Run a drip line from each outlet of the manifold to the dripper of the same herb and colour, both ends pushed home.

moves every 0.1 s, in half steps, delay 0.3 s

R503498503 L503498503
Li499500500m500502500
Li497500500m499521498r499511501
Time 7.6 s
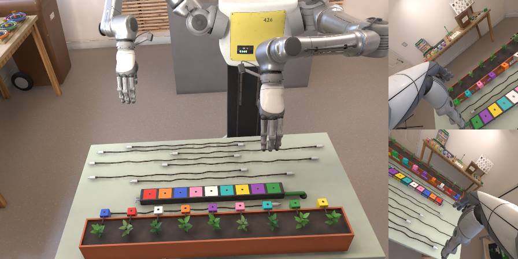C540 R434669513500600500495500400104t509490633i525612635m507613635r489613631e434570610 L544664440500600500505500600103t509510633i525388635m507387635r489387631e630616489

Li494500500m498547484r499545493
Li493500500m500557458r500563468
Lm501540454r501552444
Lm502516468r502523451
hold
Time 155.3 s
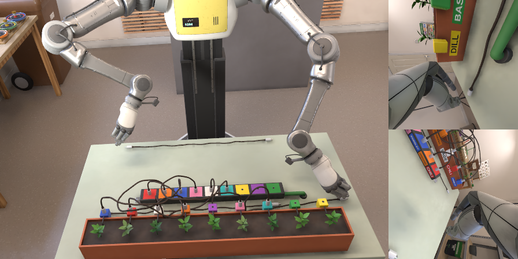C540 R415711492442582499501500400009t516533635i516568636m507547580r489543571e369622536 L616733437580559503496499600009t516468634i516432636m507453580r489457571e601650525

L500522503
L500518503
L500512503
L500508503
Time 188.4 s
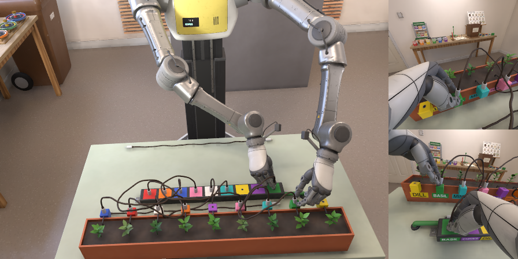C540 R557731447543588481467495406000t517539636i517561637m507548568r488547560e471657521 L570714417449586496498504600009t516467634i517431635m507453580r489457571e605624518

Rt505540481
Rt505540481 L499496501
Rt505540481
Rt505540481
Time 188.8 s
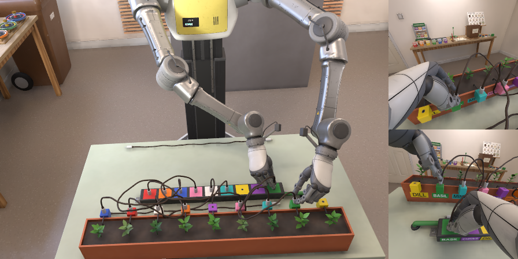C540 R557731447543588481467495406000t517539636i517561637m507548568r488547560e471657521 L569710416449586495498504600007t516466634i517432635m507453580r489457571e605621517

Rt505540481 L499502501
Rt505540481 L499504501
Rt505540481 L499504501t500497500i500502500
Rt505540481 Lt501495500i500505500
Rt505540481 L499502501t501495500
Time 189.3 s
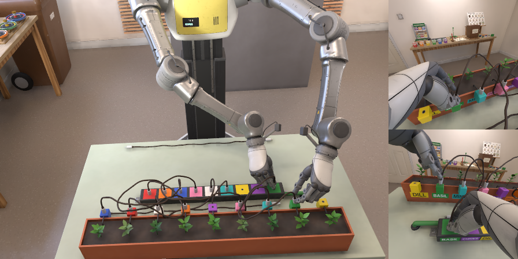C540 R557731447543588481467495406000t517539636i517561637m507548568r488547560e471657521 L569710416449586496498504600007t516466634i517432635m507453580r489457571e605621517

Rt505540481 Lt501495500i501505500
Rt505540481 Lt501496500i501505500
Rt505540481 Lt500501500i501505500
Rt505540481 Lt500497499i500503499
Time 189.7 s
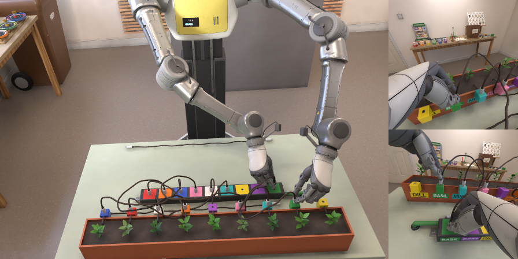C540 R557731447543588481467495406000t517539636i517561637m507548568r488547560e471657521 L569710416449586496498504600001t517461634i517437636m507453580r489457571e605622517

Rt505540481 Lt501490497i501509497m500500499r500499498
Rt505540481 L502502504t501489497m500500497r500499497
Rt505540481 L510502507t501491498i501507498
Rt505540481 L517506508t501492498m500500497r500500498
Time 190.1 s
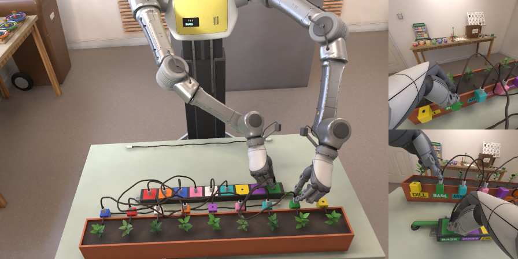C540 R557731447543588481467495406000t517539636i517561637m507548568r488547560e471657521 L569710416449586496498504600000t517461635i517440636m507453580r489457571e605622517

Rt505540481 L513512506t501492498
Rt505540481 L504518504t501491497i502509497
Rt505540481 L500522503t500492498i501508498r500500499
Rt505540481 L497528503
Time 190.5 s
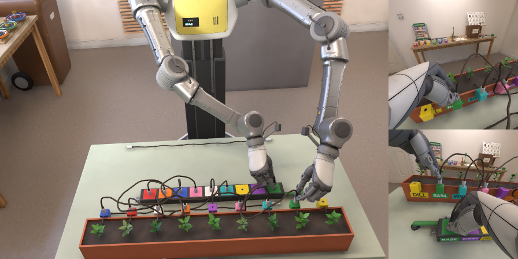C540 R557731447543588480467495406000t517539636i517561637m507548568r488547560e471657521 L571710417449586495498505600000t517458634i517440636m507452576r489456568e607622518

Rt505540481 L497532503
Rt505540481 L496538504
Rt505540481 L495542506
Rt505539481 L493544505
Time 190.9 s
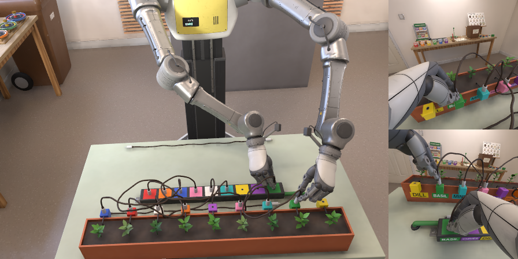C540 R557731447543588480467495406000t517540636i517561637m507548568r488547560e471657521 L572711417448585495498505600000t517457634i517439636m507453576r489456567e606624518

Rt505539481 L493544505
Rt505539481
Rt505539481
Rt505539481
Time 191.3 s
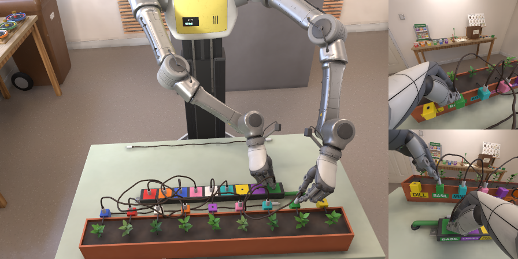C540 R557731447543588480467495406000t517540635i517562637m507548568r488547560e472657521 L572711417448585494498506600000t517457634i517439636m507453576r489456567e605625518

Rt505539481 L489534506t501493498
Rt505539481 L485512508t501493498
Rt505539481 L480500507t501493498r500500501
Rt505539481 L483504506t501493498i502510497
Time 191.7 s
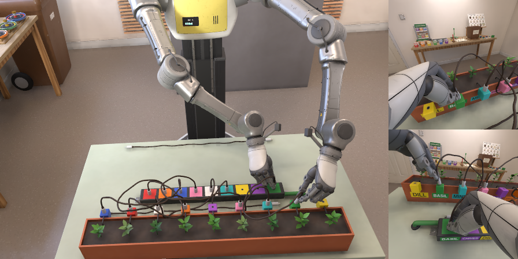C540 R557731447543588480467495406000t517540635i517562637m507548568r488547560e472657521 L572711417448585494498506600000t517457634i517439636m507453576r489456567e605625518

Rt505539481 L492514506
Rt505539481 L496520504
Rt505539481 L497526503
Rt505539481 L496532504
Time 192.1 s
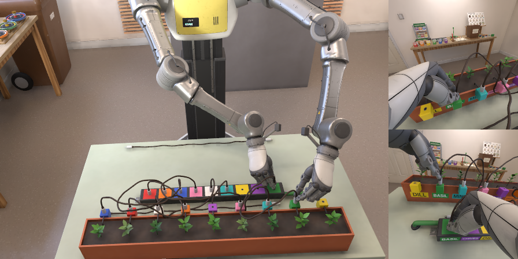C540 R557731447544588481467495406000t517540636i517562637m507548568r488547560e471657521 L570711417449586495498505600000t517458634i518439636m507453576r489456568e607623518

Rt505539481 L497538506
Rt505539481 L497538503
Rt505539481 L495538506
Rt505539481
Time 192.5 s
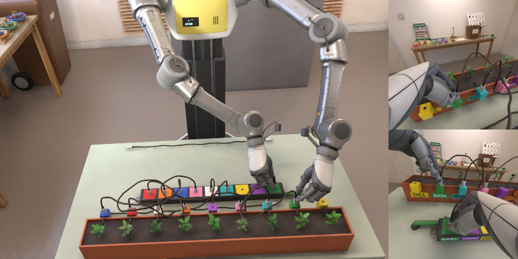C540 R557731447543588480467495406000t517540636i517562637m507548568r488547560e471657521 L570712417448585495498505600000t517457634i518439636m507453576r489456568e606624518

Rt505539481 L493538505
Rt505539481
Rt505539481
R499514501t505539481 L492530506
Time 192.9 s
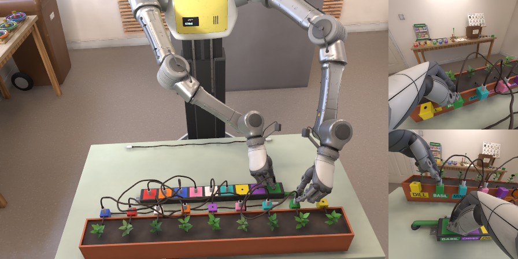C540 R557731447543588480467495406000t517540635i517562637m507548568r488547560e472657521 L571712417448585494498506600000t517458634i518440636m507453576r489456568e605625518

R499510501t505539481 L492512506
R499506501t503524491i505474490 L493500505t501493498i501508497
R499506501t501504499i501496499 L493498505t500499499i500503498m500500502r500500501
Rt500500499i500501500 Lt499506500i499496499m500500504r500500503
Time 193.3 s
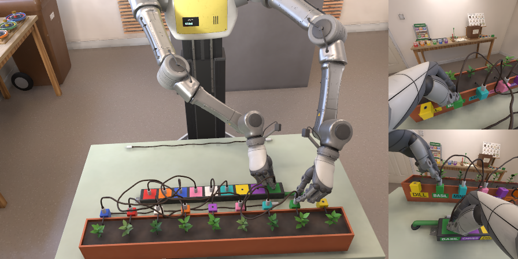C540 R557731447543588480467495406000t517540636i517562637m507548568r488547560e471657521 L571712417448585495498505600000t517458634i518439636m507453576r489456568e606624518

R497506503t500501500 L495498506t498509500i498493500m500500502r500501503
R497502503t500501500i500501500 L495498506t498509500i498493500m500500502
Rt500501500i500501500 Li499494500r500500501
Rt500497499i500504499 Lt500502500i500498500
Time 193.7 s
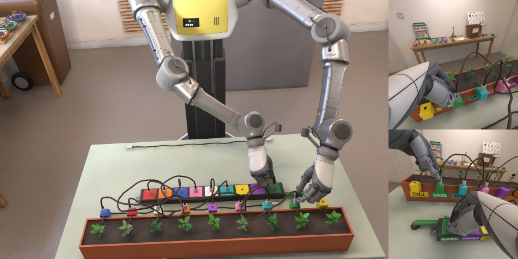C540 R557732447543588481467496406002t516537636i517564637m507548568r488547560e471657521 L570712417449586496499504600002t516463634i517436635m507453579r489456570e607623518

Rt499495498i499506498m500501503r500498504
Rt499493498i499506498m500500505r500499505 Lt500499500
Rt499496499i499503499m500499504r501499506
Rt500499500m500498507r501499506
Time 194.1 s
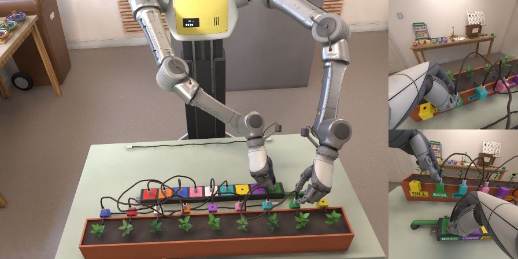C540 R557732447543588481467496406006t516535635i517566636m507549569r488546561e470657521 L570712417449586496499504600009t516468634i517432636m507452580r489457571e607622519

Rt500502500i500499500
Rm500501504r500499504
R497496503m500500502r500499502 L499496504
R494490503m500500502 L500490506
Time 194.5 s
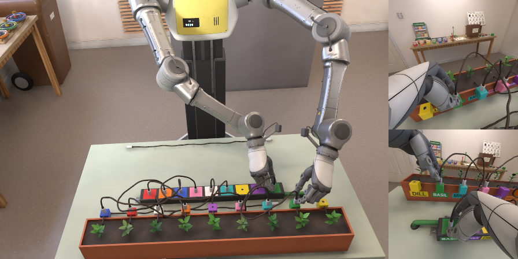C540 R557732447543588481467496406010t515532634i516570635m507547577r489544569e470657521 L570712417449586496499504600008t516467634i517432636m507452580r489456571e607622519

R488478508 L509480505
R476466511m500500502e466480477 L519466506
R463448517e443468467 L533448511
R449440524t500502500i500498500e425464464 L539438519498500496500
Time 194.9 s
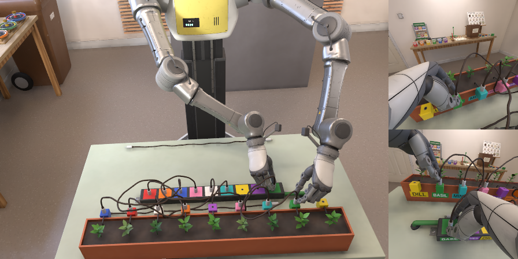C540 R557730448543588481467496406009t516533634i516569635m507547579r489544571e468656519 L571710418449586496499504600008t516467634i517432636m507452580r489456571e608621519

R431442531501498501500t500505499i500495499m500500499e409468466 L537444537499500489500
R418452536500496503500t500499500i500500501m499500500e401472475 L527456557502500480500
R407468542502494504500t500501500i500499500e396476483 L513474577503500473500
R402484545503494503500t501513497i502487496m500500498r500500498e396482492 L503488589504500469500
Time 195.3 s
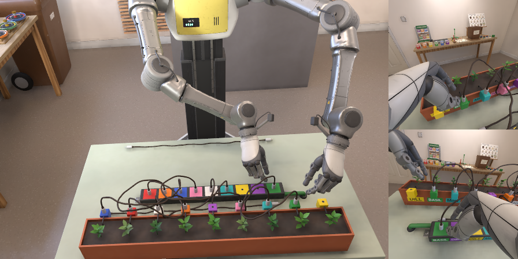C540 R547720452543588481467495406006t516535634i517567635m507547580r489543571e453649512 L578699421452587495498505600008t516467634i517432636m507452580r489456571e616610523

R396490546504494504500t500501501i500499500m500501500r500500501e395484499 L499496596503500464500
R396492546503492506500m500500501r500500501e397482506 L496496596503500464500
R395492547503492506500e397480512 L494498598503500464500
R395492547502494504500e400478517 L494498598504500463500
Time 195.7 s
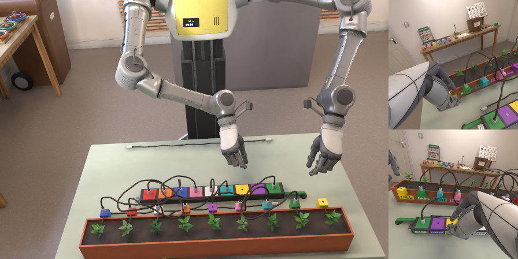C540 R527715461541589483471495404000t517542633i518559633m507547579r489543570e431645510 L582696437472596496498504600008t516467634i517432636m507452580r489456571e628604535

R395494547502494504500t500499500e401476523 L496500599504500463500
R396492546503494506500e402474527 L496500599504500463500
R396494546504492504500e405472533 L497502598504500463500
R396494543504492504500e405470538 L497502595504500463500
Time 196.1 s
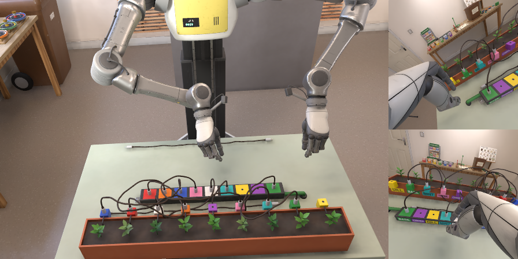C540 R506713470539591485476495403005t516536635i517566636m507547581r489543572e409640513 L582695457497600496499504600008t516467634i517432636m507452580r489456571e634599541

R396494537503494506500e410468542 L498502591505500464500
R398496523502494504500e417464543 L498506582506500467500
R402500497502494504500e428460540 L500508562505500474500
R405506473503494506500e439462537 L502510542503500481500
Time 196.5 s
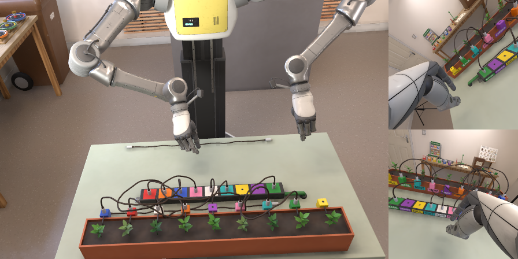C540 R485711478537592489480496402005t516535635i517566636m507547581r489543572e390635521 L583695476522597498499503600008t516467634i517432636m507452580r489456571e635597543

R409508452503492506500e453464530 L503512527504500487500
R409508439502492504500e466464523 L502514518501500490500
R412508433502494504500e474468517 L505512515500498492500
R412506433502494504500e482478514 L505512515501500493500
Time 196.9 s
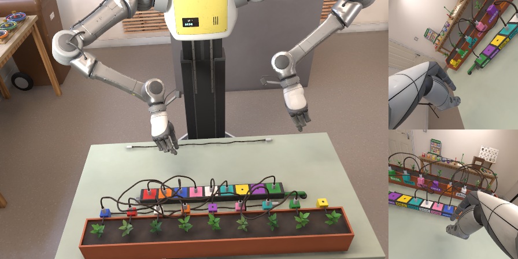C540 R466712474534594492485497401005t516535635i517566636m507547581r489543572e377627529 L584697486536593499499501600008t516467634i517432636m507452580r489456571e633598540

R412506433502494504500e488478508 L505512515501500493500
R411508435500494503500e493484505 L503510514501500493500
R411510435500496503500e501486496 L505512515501500493500
R412508433500494506500e505490494 L503510514501500493500
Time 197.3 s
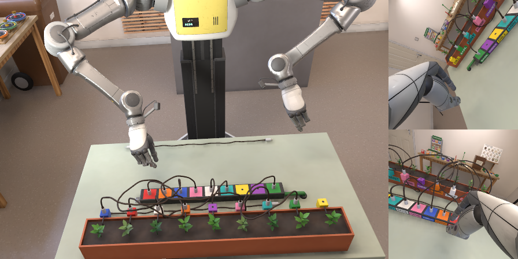C540 R447714460532595495491498400005t516535635i517566636m507547581r489543572e372621532 L585699489541591499499501600008t516467634i517432636m507452580r489456571e632600539

R414508435500494506500e511498488 L505512515501500493500
R414508435500494506500 L503510514500500494500e498518496
R414508435502496504500 L505510515501500493500e504526501
R419510437500494506500 L505514515500500492500e498528496
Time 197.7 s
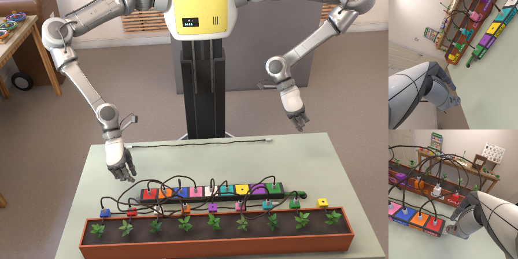C540 R429717446530595497495499400005t516535635i517566636m507547581r489543572e372619532 L586702491546589500499500600008t516467634i517432636m507452580r489456571e631602537

R431522448500494506500 L505526513499498489500e486534482
R447530460 L502532510499498486500e475534474
R468530476500498503500 L499534507502500486500
R484524491 L499526504501500487500
